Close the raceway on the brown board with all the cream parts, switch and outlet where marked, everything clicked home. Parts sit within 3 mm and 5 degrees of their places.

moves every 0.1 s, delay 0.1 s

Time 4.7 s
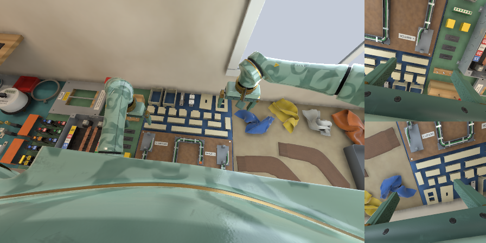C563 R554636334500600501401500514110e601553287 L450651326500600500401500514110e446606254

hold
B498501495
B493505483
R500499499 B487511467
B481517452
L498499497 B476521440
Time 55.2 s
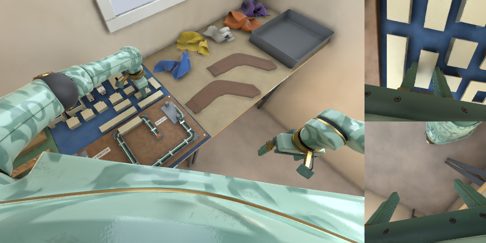C563 R583631282500600500401500514110e635548240 L452653366500600500442500581030e424571304

L515470481500515500500
L525468470500525500500e477490497
L533470462499532500500
L538479457499536500500
L540489454499538500500
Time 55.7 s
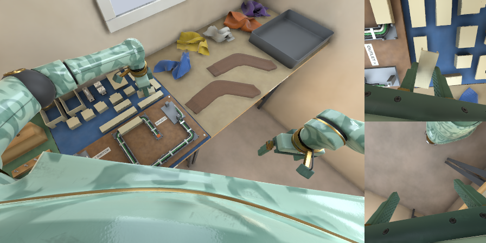C563 R583631282500600500401500514110e635548240 L462638355500600501471499596030e413567303

L541496453499539500500
L541498453499540500500
L542500452499540500500
L540501453499539500500
L536503458499535500500
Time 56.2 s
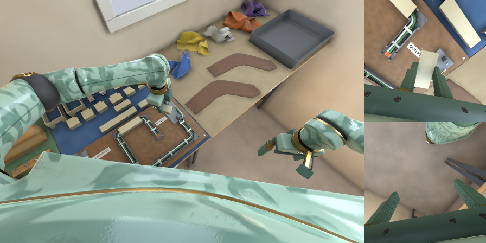C563 R583631282500600500401500514110e635548240 L483635330500600501540499592030e416570303

L531505464500529500500
L523509474500521499500
L514511483500514499500
L507508491499507500500
L502503497500502500500
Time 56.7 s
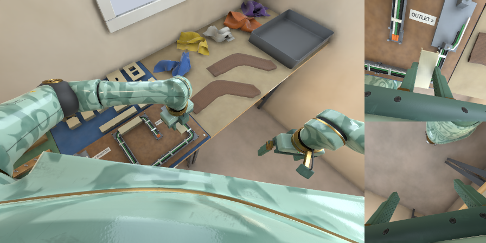C563 R583631282500600500401500514110e635548240 L497639314500600500578500563030e426575302

hold
hold
L508500508498500498500
L516503515496500497500
L517511516496500497500
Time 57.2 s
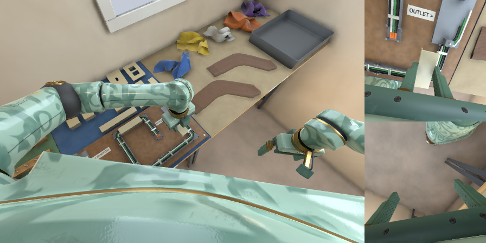C563 R583631282500600500401500514110e635548240 L499640314501600499579500561030e427576302

L513518512497500497500
L507517506
L502511501
L499505501
L498503502
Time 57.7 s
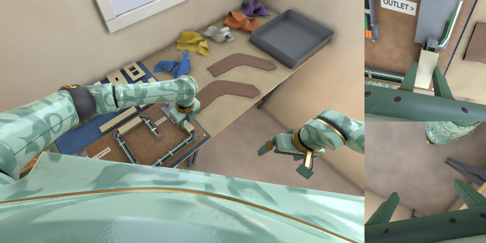C563 R583631282500600500401500514110e635548240 L504647319505600494579500561030e434579301

L498505501502500502500
L499509499504500504500
L500512499505500504500
L500512499503500502500
L500511499
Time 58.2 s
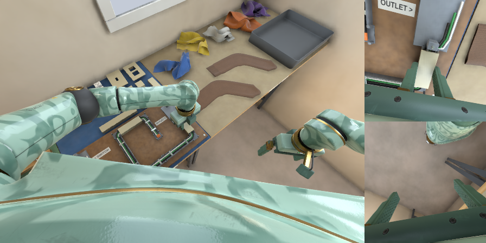C563 R583631282500600500401500514110e635548240 L504651320501600499579500561030e436580300

L499512499
L499513499
L499511499500500500500
L499505499
L499500499
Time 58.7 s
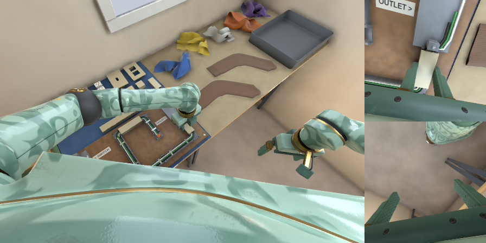C563 R583631283500600500401500514110e635548241 L505652320500600500579500561030e437580300

L499498499
hold
hold
hold
L500499499500500500511
hold
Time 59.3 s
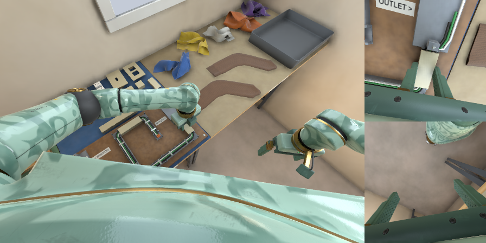C563 R583631282500600500401500514110e635548240 L504652320500600500579500561030e436580300

hold
L499497500
L500490500
L499482501
L495472505500494500500
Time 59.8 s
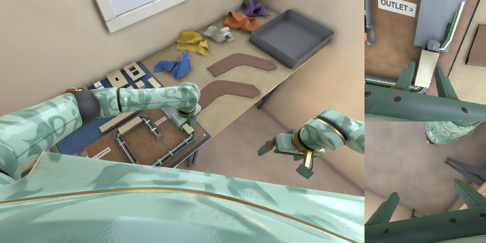C563 R583631282500600500401500514110e635548240 L504650320500600500579500561041e436580300

L487467511500487500496
L477474520499475500500
L467487529499465500500
L462495533500460500500
L461498533500459500500
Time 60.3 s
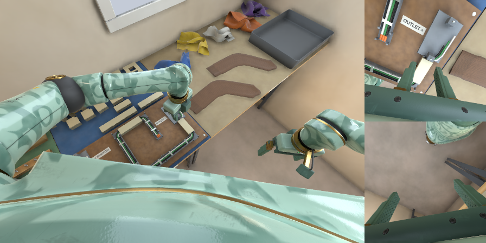C563 R583631282500600500401500514110e635548240 L495637328500600500555500584037e427573304

L462499533500460500500
L462500533500460501500
L462501533500459501500
L463503532500460500500
L467511528501466500500
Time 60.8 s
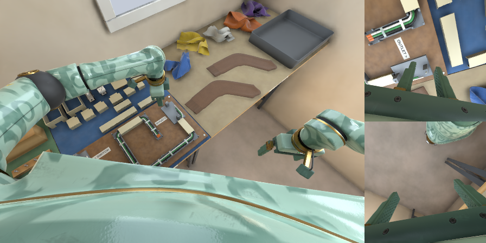C563 R583631282500600500401500514110e635548240 L475637345500600500483500599037e417569304

L473518523501472500500
L481522516500480500500
L488520510500487500500
L494513504501494501500
hold
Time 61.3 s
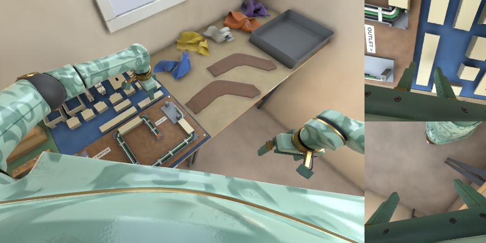C563 R583631282500600500401500514110e635548240 L463646356500600499440501580037e418571303

hold
L500499500500500500500
hold
hold
L500507499
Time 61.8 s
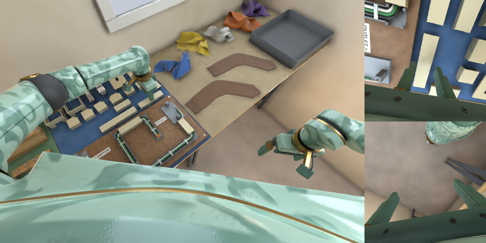C563 R583631282500600500401500514110e635548240 L462647357500600500439500579037e418571303

L500514498
L500517498
L500514499
L500510499
L500505499501500500486
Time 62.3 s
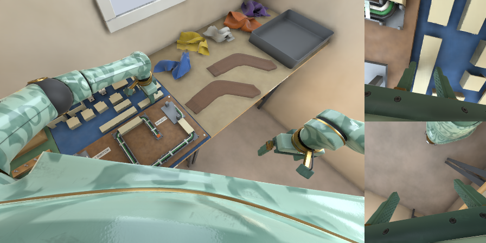C563 R583631282500600500401500514110e635548240 L462653356500600500439500579037e421574302

hold
L500500500500500500500
hold
hold
hold
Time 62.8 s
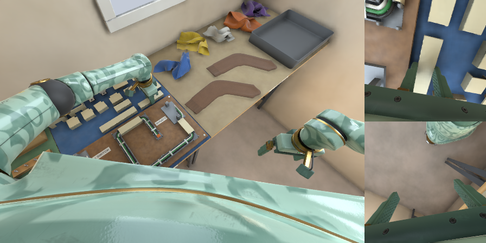C563 R583631282500600500401500514110e635548240 L462654356500600500439500579030e422574302

L500493500500500500490
L501485498
L504475492
L508467484
L513463475
L518464466
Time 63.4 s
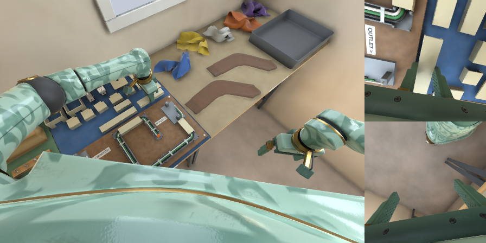C563 R583631282500600500401500514110e635548240 L464645353500600501439499579030e416571302

L523477456
L527490449
L528499446
L529500445
L529501445
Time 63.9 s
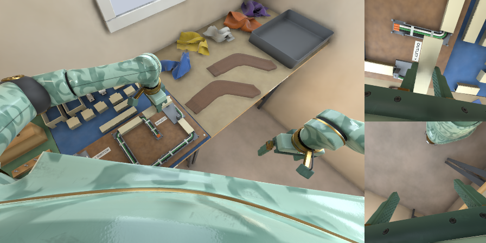C563 R583631282500600500401500514110e635548240 L476635331499600501439499579030e411570300

L528503447
L524511455
L518519465
L512521477
L507518485500500499500
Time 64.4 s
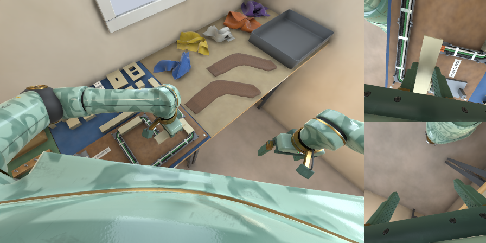C563 R583631282500600500401500514110e635548240 L488640306499600500439499579030e417577298

L503511493
hold
hold
hold
L507500491501500499500
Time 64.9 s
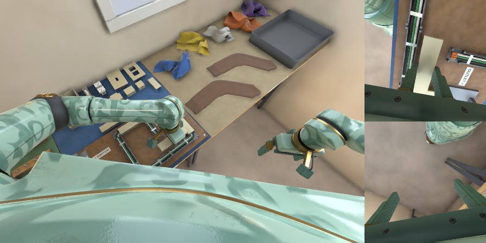C563 R583631282500600500401500514110e635548240 L490645302500600500439500579030e419580296

L514501482502500497500
L515502481502500497500
L511502487501500498500
L506504493
L502506497500500499500
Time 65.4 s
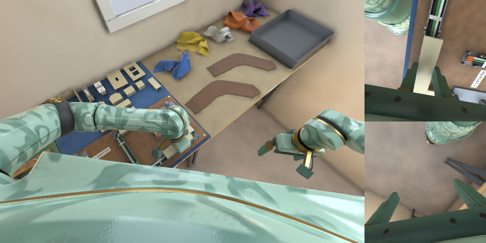C563 R583631282500600500401500514110e635548240 L496646295504600503439500579030e422583294

L499504499
L497502499
L498505499499500502500
L499510499498500503500
L499514499498500503500
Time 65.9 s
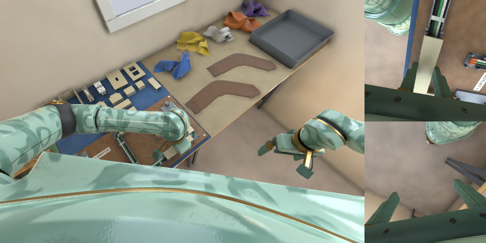C563 R583631282500600500401500514110e635548240 L496648295502600502439500579030e422584293

L499513499
L499511499
L499511499
L499512499
L498510499
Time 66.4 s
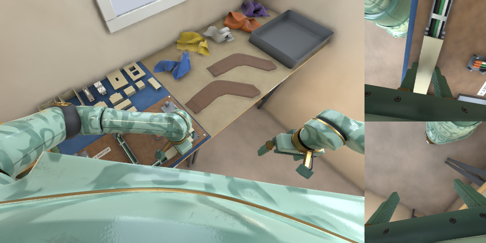C563 R583631283500600500401500514110e635548241 L496652296501600501439500579030e425586293

L498505499
L498499499
L498498499
hold
hold
hold
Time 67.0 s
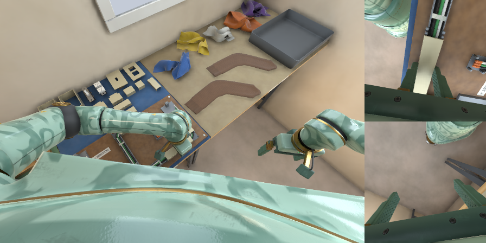C563 R583631282500600500401500514110e634548240 L496651295501600501439500579030e424585293

L499498499499500500511
L499499499
hold
L499497499
L500490500
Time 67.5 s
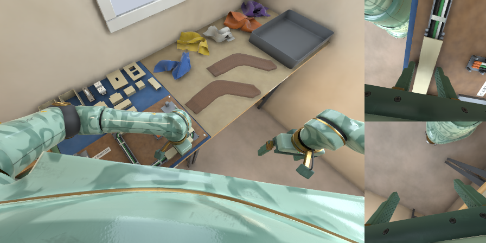C563 R583631282500600500401500514110e635548240 L496651295501600500439500579041e424585293

L498484502
L488481509
L476482519500500500497
L464487529
L457493535
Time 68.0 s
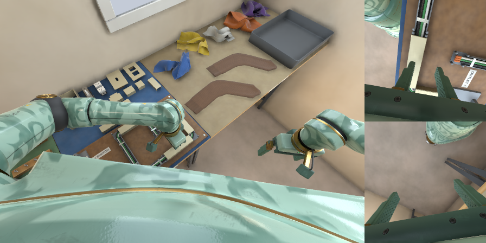C563 R583631282500600500401500514110e635548240 L489643301501600500439501579038e419581295

L453497537
L452499538
L452500538
L452500538
L453500538500500501500
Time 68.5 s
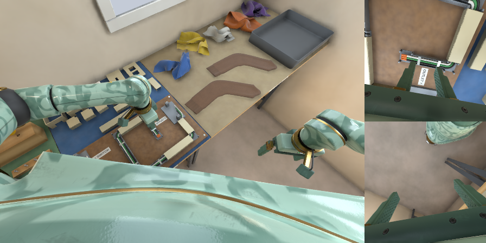C563 R583631282500600500401500514110e635548240 L465642320501600500439501579038e401571293

L453500538
L453500538
L453501537
L458504533
L465507528
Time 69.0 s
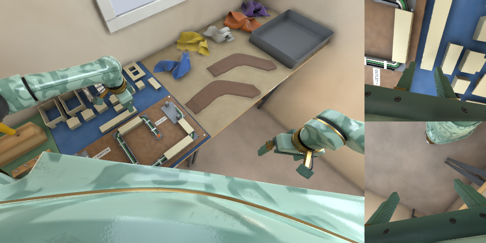C563 R583631282500600500401500514110e635548240 L440643340500600499439501579038e393565291

L474510520
L483510513
L492507506
L498503502
hold
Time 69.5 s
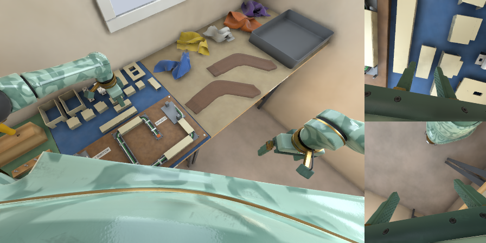C563 R583631282500600500401500514110e635548240 L430647348500600499439501579038e394566291

hold
hold
hold
L500507499
L500515498
L500517498
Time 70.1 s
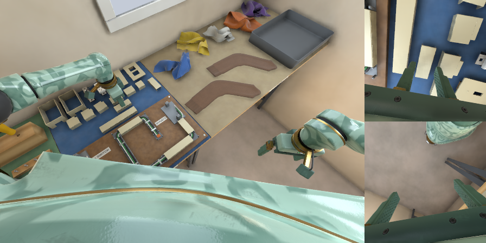C563 R583631282500600500401500514110e635548240 L430648348500600500439500579038e394566292

L500514500
L500510500
L500506500501500500485
hold
hold
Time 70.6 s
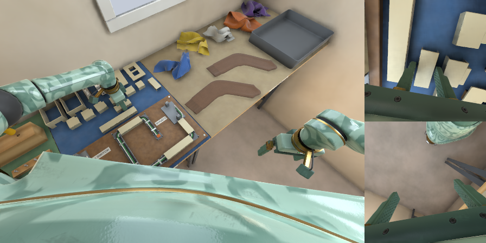C563 R583631282500600500401500514110e635548240 L430655348500600500439500579030e397569291

hold
hold
L500500499500500500490
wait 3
L500495500
L500489499
L505477492
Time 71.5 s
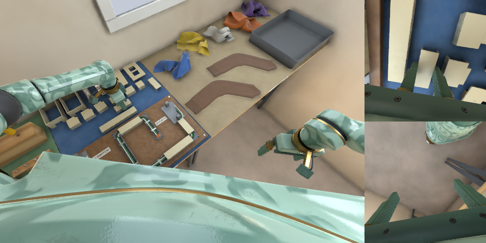C563 R583631282500600500401500514110e635548240 L430653348500600500439500579030e396569291

L511469481
L521471465
L529478452
L533487445
L534495443
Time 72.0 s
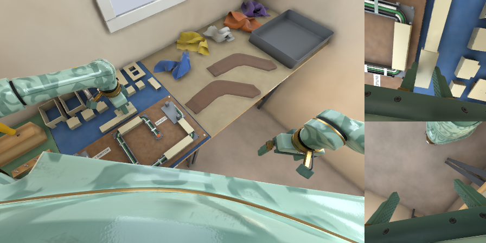C563 R583631282500600500401500514110e635548240 L440641332500600501439499579030e388564287

L535499442
L535500441
L535500442
L534501444
L530503450
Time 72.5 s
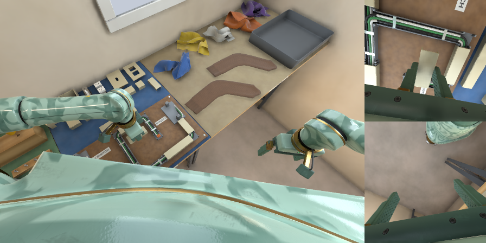C563 R583631282500600500401500514110e635548240 L458640302500600501439499579030e389568284

L525505458
L519509469
L512512479
L506508489
hold
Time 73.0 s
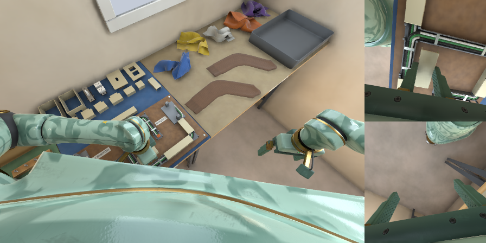C563 R583631282500600500401500514110e635548240 L468644285500600500439500579030e396578283

L500500500
hold
L501500499
L507500492502500497500
L513501484504499495500
L513502483504499495500
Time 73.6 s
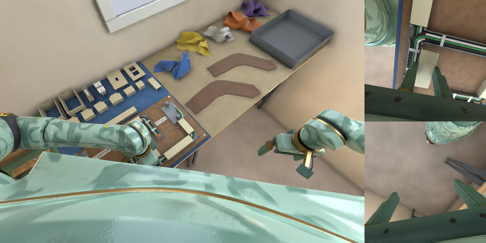C563 R583631282500600500401500514110e635548240 L470645282502600502439500579030e397580282

L511502486503500496500
L506504492
L502506497
L499505499
L497503499
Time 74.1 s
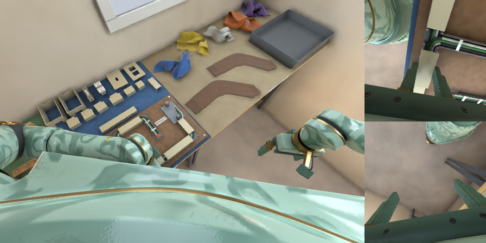C563 R583631282500600500401500514110e635548240 L474647277507600505438500579030e398583278

L498506499498500503500
L499510499496500505500
L500513500496500504500
L500512500498500503500
L500511500
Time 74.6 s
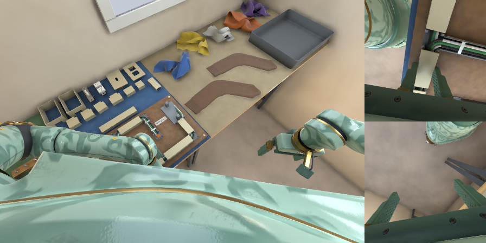C563 R583631282500600500401500514110e635548240 L474651277502600501438500579030e401585279

L499511499
L499511499500500500500
L499510499
L499505499
L499499499
L499498499
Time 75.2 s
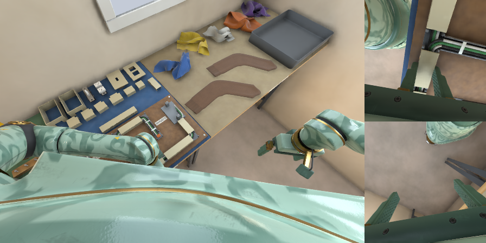C563 R583631282500600500401500514110e635548240 L474652278501600501438500579030e402585279

hold
hold
hold
L499498500500500500511
hold
hold
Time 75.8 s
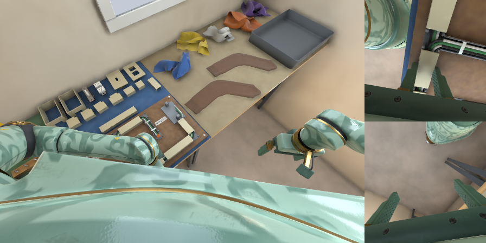C563 R583631282500600500401500514110e635548240 L474652277501600501438500579030e402585279

L500498499
L500491500
L499484502
L490481510
L479483521500500500496
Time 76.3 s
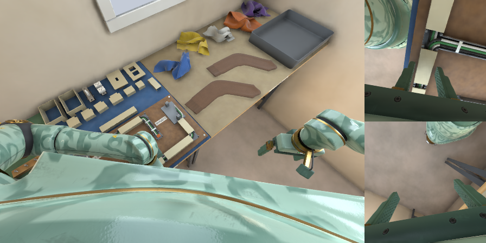C563 R583631282500600500401500514110e635548240 L473648278501600501438500579041e401584280

L468488531
L461493538
L457497541
L457498541
L458499542
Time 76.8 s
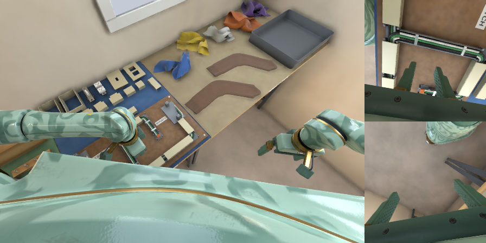C563 R583631282500600500401500514110e635548240 L457642294501600500438500579037e387571280

L458499542500499501500
L458500541
L458501540
L463503536
L469505531
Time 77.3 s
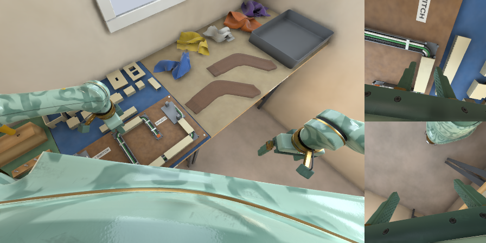C563 R583631282500600500401500514110e635548240 L435642316500600500437500578037e379560278

L478510521
L486512513
L493509506
hold
hold
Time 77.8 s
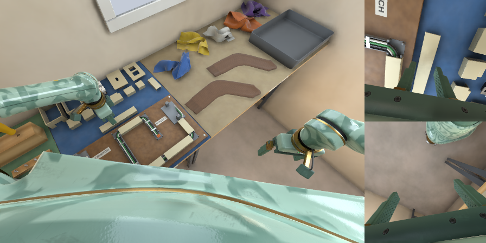C563 R583631282500600500401500514110e635548240 L424647326501600500438500578037e380560279

hold
hold
L500507499
L501514499
L501517500
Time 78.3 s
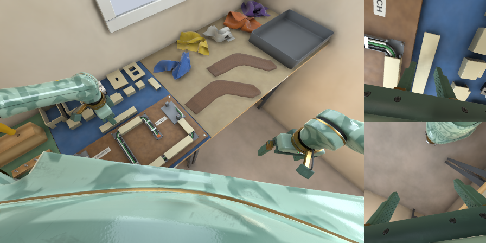C563 R583631282500600500401500514110e635548240 L424648326500600500438500578037e380561279

L501515500
L500510499
L500505499500500500486
hold
hold
